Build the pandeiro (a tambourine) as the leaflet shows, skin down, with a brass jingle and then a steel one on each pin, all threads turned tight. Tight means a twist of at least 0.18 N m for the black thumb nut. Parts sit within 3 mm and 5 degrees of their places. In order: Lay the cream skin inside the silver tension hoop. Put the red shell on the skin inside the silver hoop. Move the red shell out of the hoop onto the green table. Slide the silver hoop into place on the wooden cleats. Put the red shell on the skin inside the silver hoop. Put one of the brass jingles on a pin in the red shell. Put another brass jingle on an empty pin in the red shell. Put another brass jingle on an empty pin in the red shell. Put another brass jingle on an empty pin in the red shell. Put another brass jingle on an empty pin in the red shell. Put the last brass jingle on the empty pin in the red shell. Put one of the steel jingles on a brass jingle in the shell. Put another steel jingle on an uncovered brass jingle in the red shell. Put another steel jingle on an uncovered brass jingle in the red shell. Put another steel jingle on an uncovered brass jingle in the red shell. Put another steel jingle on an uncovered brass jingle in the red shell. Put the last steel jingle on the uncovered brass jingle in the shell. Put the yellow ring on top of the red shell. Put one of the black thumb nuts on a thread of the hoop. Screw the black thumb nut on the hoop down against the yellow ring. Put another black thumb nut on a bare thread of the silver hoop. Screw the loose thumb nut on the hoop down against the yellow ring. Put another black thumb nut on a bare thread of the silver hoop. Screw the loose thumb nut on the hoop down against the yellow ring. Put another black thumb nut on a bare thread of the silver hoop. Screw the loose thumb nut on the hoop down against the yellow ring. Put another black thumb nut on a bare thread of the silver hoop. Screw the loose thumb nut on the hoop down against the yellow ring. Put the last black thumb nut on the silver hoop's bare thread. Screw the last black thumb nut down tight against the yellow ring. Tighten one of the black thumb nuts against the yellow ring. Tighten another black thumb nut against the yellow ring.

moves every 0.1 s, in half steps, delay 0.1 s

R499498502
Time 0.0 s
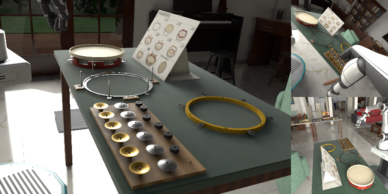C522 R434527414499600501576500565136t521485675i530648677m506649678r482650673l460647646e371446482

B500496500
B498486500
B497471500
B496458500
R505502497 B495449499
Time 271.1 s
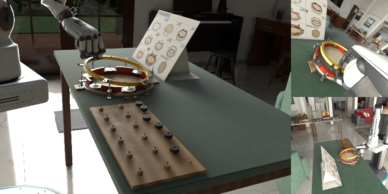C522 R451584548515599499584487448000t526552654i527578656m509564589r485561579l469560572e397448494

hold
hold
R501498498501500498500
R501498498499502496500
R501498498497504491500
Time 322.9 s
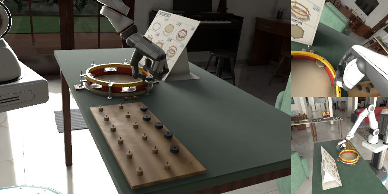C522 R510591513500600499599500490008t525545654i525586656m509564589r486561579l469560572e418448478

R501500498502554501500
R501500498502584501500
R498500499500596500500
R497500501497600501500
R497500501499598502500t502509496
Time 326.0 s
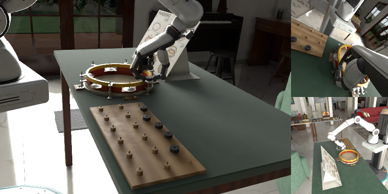C522 R510592514500600500401500488010t526544654i525588656m509564589r486561579l469560572e457479489

R496500499498430499500
R497498497498406499500i500502500
R497498497498398499500
R497498497498394499500m500500501r500500501l500500501
R497496497498394499500t499500500i499501500m500499507r500499502l500499502
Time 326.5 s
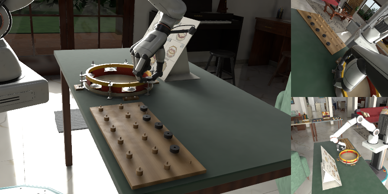C522 R510592514499600501444500417014t526542654i525590656m509564589r486561580l469560572e448474497

R499496497498394499500m500497510r500497508l501497507
R499496497499394497500m500498511r500498505l501498505
R499498496499394497500m500500508r500498509l501498507
R499496496499396497500t499500500m500501506r500499507l501499506
R499496496499394497500r500499507
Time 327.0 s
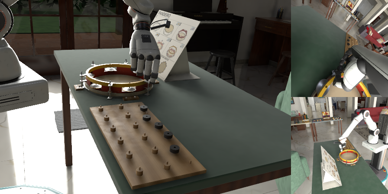C522 R510592513499600500540501409014t525542654i524592656m509562603r486558590l469556582e431459493

R501496498499396497500r500500503
R501498498501396498500m499500501r500500501l500500501
R501498498501396498500
R499498497501404498500
R495498496503440499500t500500501
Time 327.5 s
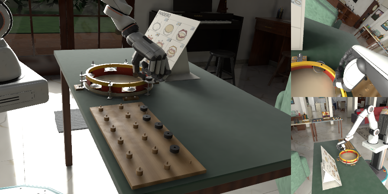C522 R511592513499600498599501483014t525541654i524592656m509562605r486558593l469556584e420449480

R495498496503480499500
hold
hold
Rt499502499i500498500m500500501
Rt500505499i501495500
Rt500505500
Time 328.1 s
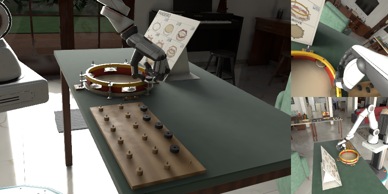C522 R511592513499600499600500492013t524542655i524591656m509562605r486558593l469556584e419448478

Rt500499500i500495500
Ri500495500
Rt500500499i500499499
Rt501504498i501497498m500500498r500500498l501500499
Rt501506498i501496497m500499495r500500496l501501496
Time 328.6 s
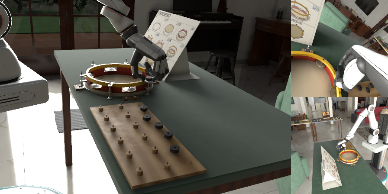C522 R511592513499600499600500492010t524542654i525586656m509562605r486558593l469556584e419448478

R499498497500504500500t500504499i500497499
R501496498500538500500t500504499i500497499m500500495r500500496l501501496
R498496499500578500500m500500495r499500496l501501497
R497498501500596500500t500506499i500496499r499500496l500501497
R496500501500600500500t501507498i501495498m500500496r500501496l500501497
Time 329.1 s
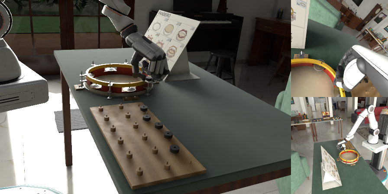C522 R510591513500600500589500455009t524543655i525586656m509561597r486558587l470557578e422451485

R496498501499602502500m500500496r500501496l500501497
R497498503499602502500t501508497i501494497m500500496r500501496l500501497
R497500503499602502500t501508496i501493496m500501496r500501496l500501497
R497500503499600502500t501509496i501492496l500501497
R497498503499600502500m500502498r499502498
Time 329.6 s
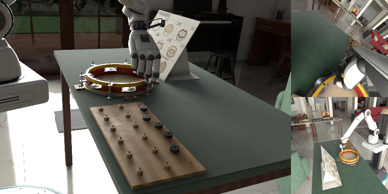C522 R510592513501600500513500401007t524545654i525586656m509562591r486559581l469559574e437464497

R499498502501600503500m500502498
R499498502501600503500
R501498503501602503500
R501498503502600501500
R502498501502600501500
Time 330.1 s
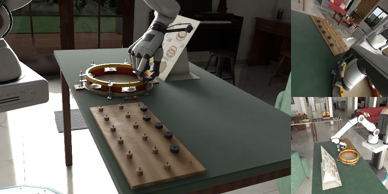C522 R510592514500600499426499433008t524545654i525586656m509564589r485560580l469560572e453478496

R502498501502600501500
R502498501504594499500
R502496501504562499500
hold
R500498500503502499500
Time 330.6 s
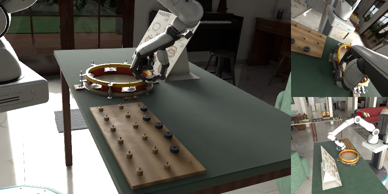C522 R510592514499600499400499501008t525545654i525586656m509564589r485560580l469560572e458479487

hold
hold
R498498499500500500500
hold
hold
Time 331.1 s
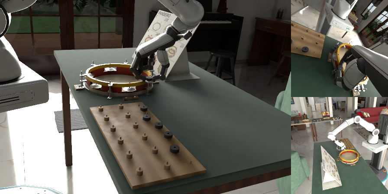C522 R510592514500600500400500502008t525545654i525586656m509564589r485560580l469560572e458479487

hold
R498498499500500500500
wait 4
R498498499500496500500t500504499i501496499r500501500l499500500
R500498500501490498500t500501500i500499500r501500500
R500498500501488498500t500499500i500501500
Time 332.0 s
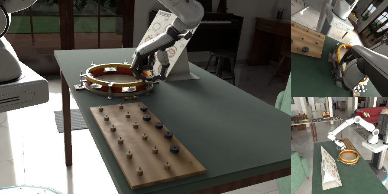C522 R510592514500600500400500499009t525545654i525586656m509564589r486561580l468560572e458479488

R498498499500486500500t500498500i500501500
R498500499500474500500t500497499i500502499
R499500497498458499500t500497499i500502499r499500500l501500500
R497498497498430499500t500498500i500503500
R496498499498408499500i500502500
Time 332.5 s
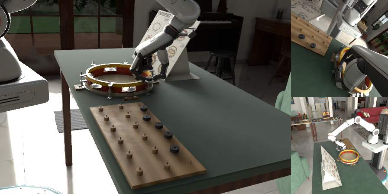C522 R510592514500600501407500463014t525541654i525590656m509564589r486560580l468560572e456479492

R496498499498396499500m500499502r500499501l501499501
R497498497498394499500m500499508r500499502l501499502
R497496497498394499500m500499508r500498509l501498504
R499496497497396497500i499501500m500500509r500499507l501497508
R499496496497394497500m500500508l501498505
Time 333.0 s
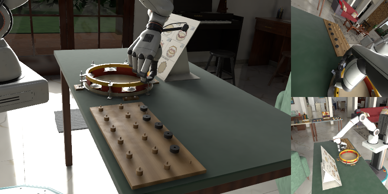C522 R510592513499600501481500402014t525541654i525591656m509563598r486558587l469557577e442468498

R499498496498396499500m500499507r500500503
R499498496498394499500m500500503r500500503l501500502
R499496496501394498500m500500502
R501496498501394498500m500500502r500500503l500500502
R501496498501396498500t499501500l500500503
